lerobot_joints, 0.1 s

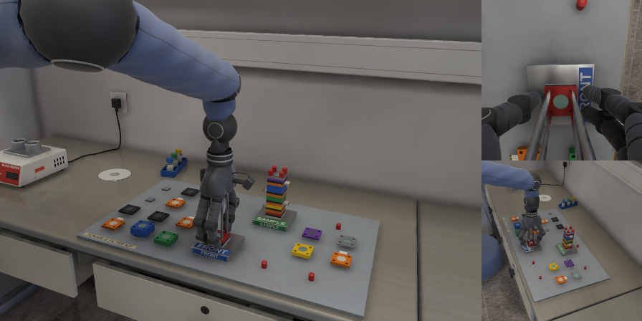R joints 113 72 -129 107 -72 1 -77, 627 -585 58, 0 0 -100, -94 -34 1, 55, tips 0 -39 177, 15 38 178, -15 38 178. Torso joints 672. Base. Camera 77 -1228 552, 65 68 -34, 73 -68 2
{"j1.pos": 112.8, "j2.pos": 72.2, "j3.pos": -128.9, "j4.pos": 107.3, "j5.pos": -72.2, "j6.pos": 1.1, "j7.pos": -76.7, "grip.pos": 36, "thumb_x.pos": 0.0, "thumb_y.pos": -39.5, "thumb_z.pos": 176.6, "index_x.pos": 15.2, "index_y.pos": 37.6, "index_z.pos": 178.4, "middle_x.pos": -15.2, "middle_y.pos": 37.8, "middle_z.pos": 178.2, "t1.pos": 672.2, "forward.pos": 0.0, "left.pos": 0.0, "turn_left.pos": 0.0}

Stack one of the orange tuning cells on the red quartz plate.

{"j1.pos": 113.0, "j2.pos": 72.2, "j3.pos": -128.7, "j4.pos": 107.5, "j5.pos": -72.4, "j6.pos": 1.1, "j7.pos": -76.5, "grip.pos": 36, "thumb_x.pos": 0.0, "thumb_y.pos": -39.9, "thumb_z.pos": 176.6, "index_x.pos": 15.2, "index_y.pos": 38.0, "index_z.pos": 178.3, "middle_x.pos": -15.2, "middle_y.pos": 38.7, "middle_z.pos": 178.2, "t1.pos": 672.3, "forward.pos": 0.0, "left.pos": 0.0, "turn_left.pos": 0.0}
